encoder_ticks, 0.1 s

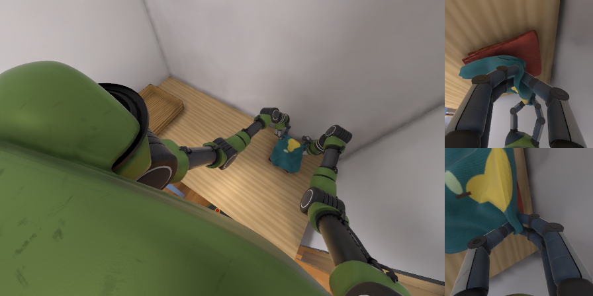R joints -2 32 60 13 -103 4, 702 -154 134, 47 17 -86, 88 -12 46, 0, tips 0 -12 144, 12 6 146, -12 2 146. L joints -12 30 58 37 -43 159, 703 -12 134, 3 -42 -91, 91 -36 19, 1, tips 0 11 144, 12 -8 146, -12 -8 146. Torso joints 741. Base. Camera 89 34 926, 38 25 -89, 55 -84 0
2023,2413,2734,2192,872,2098,0,0,-12,144,12,6,146,-12,2,146,1914,2389,2705,2473,1559,3861,1,0,11,144,12,-8,146,-12,-8,146,741,0,0,2048

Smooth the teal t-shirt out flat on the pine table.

2023,2411,2773,2194,836,2106,0,0,9,133,12,-13,137,-12,-14,137,1915,2384,2751,2450,1525,3895,0,0,-10,134,12,9,138,-12,8,138,721,0,0,2048
